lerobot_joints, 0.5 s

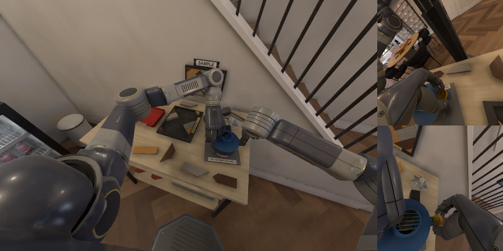R joints 26 82 -82 104 46 -101 90, 501 -88 117, 1 1 -100, 94 -33 1, 24, tips 14 25 125, 24 65 126, 6 65 126, -10 41 66, -21 39 59. L joints 17 87 -83 59 119 -107 -106, 467 65 116, 0 0 -100, 90 44 0, 24, tips 16 -27 125, 24 -66 125, 6 -66 125, -10 -40 66, -21 -39 59. Torso joints 496. Base. Head 20 47. Camera 109 27 557, 64 24 -73, 34 -94 0
{"right_j1.pos": 26.2, "right_j2.pos": 82.3, "right_j3.pos": -82.4, "right_j4.pos": 104.5, "right_j5.pos": 46.1, "right_j6.pos": -100.8, "right_j7.pos": 89.8, "right_grip.pos": 25, "right_thumb_x.pos": 14.0, "right_thumb_y.pos": 25.5, "right_thumb_z.pos": 124.8, "right_index_x.pos": 24.1, "right_index_y.pos": 64.6, "right_index_z.pos": 126.0, "right_middle_x.pos": 6.2, "right_middle_y.pos": 65.2, "right_middle_z.pos": 125.6, "right_ring_x.pos": -9.7, "right_ring_y.pos": 40.5, "right_ring_z.pos": 65.8, "right_little_x.pos": -21.4, "right_little_y.pos": 39.3, "right_little_z.pos": 59.5, "left_j1.pos": 16.7, "left_j2.pos": 87.1, "left_j3.pos": -82.8, "left_j4.pos": 58.6, "left_j5.pos": 119.4, "left_j6.pos": -106.9, "left_j7.pos": -105.7, "left_grip.pos": 25, "left_thumb_x.pos": 15.7, "left_thumb_y.pos": -26.7, "left_thumb_z.pos": 124.9, "left_index_x.pos": 24.2, "left_index_y.pos": -65.5, "left_index_z.pos": 125.4, "left_middle_x.pos": 6.2, "left_middle_y.pos": -66.2, "left_middle_z.pos": 125.5, "left_ring_x.pos": -9.6, "left_ring_y.pos": -39.8, "left_ring_z.pos": 65.8, "left_little_x.pos": -21.4, "left_little_y.pos": -39.2, "left_little_z.pos": 59.4, "t1.pos": 496.0, "forward.pos": 0.0, "left.pos": 0.0, "turn_left.pos": 0.0, "pan.pos": 20.1, "tilt.pos": 47.0}

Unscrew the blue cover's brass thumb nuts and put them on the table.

{"right_j1.pos": 39.8, "right_j2.pos": 81.7, "right_j3.pos": -82.1, "right_j4.pos": 107.6, "right_j5.pos": 56.1, "right_j6.pos": -75.4, "right_j7.pos": 50.9, "right_grip.pos": 7, "right_thumb_x.pos": 16.0, "right_thumb_y.pos": 41.6, "right_thumb_z.pos": 120.6, "right_index_x.pos": 22.9, "right_index_y.pos": 56.9, "right_index_z.pos": 123.9, "right_middle_x.pos": 6.2, "right_middle_y.pos": 59.2, "right_middle_z.pos": 123.3, "right_ring_x.pos": -9.7, "right_ring_y.pos": 40.5, "right_ring_z.pos": 62.8, "right_little_x.pos": -20.4, "right_little_y.pos": 39.3, "right_little_z.pos": 56.5, "left_j1.pos": 31.0, "left_j2.pos": 86.2, "left_j3.pos": -83.0, "left_j4.pos": 75.4, "left_j5.pos": 119.5, "left_j6.pos": -84.5, "left_j7.pos": -73.6, "left_grip.pos": 8, "left_thumb_x.pos": 15.6, "left_thumb_y.pos": -38.5, "left_thumb_z.pos": 121.8, "left_index_x.pos": 23.1, "left_index_y.pos": -61.8, "left_index_z.pos": 124.5, "left_middle_x.pos": 6.3, "left_middle_y.pos": -61.6, "left_middle_z.pos": 123.7, "left_ring_x.pos": -9.6, "left_ring_y.pos": -40.1, "left_ring_z.pos": 60.9, "left_little_x.pos": -21.0, "left_little_y.pos": -39.2, "left_little_z.pos": 56.4, "t1.pos": 495.7, "forward.pos": 0.0, "left.pos": 0.0, "turn_left.pos": 0.0, "pan.pos": 20.0, "tilt.pos": 47.0}
